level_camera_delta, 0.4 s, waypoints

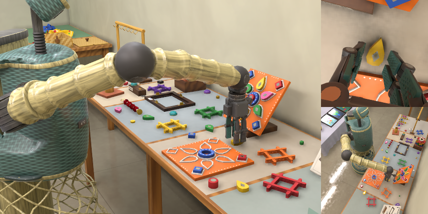R 269 652 1474, 0 100 0, 38 0 -92, 44. Base. Camera 1487, -1 34 94, 100 3 0

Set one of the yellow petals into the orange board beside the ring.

R501511500 B500500500
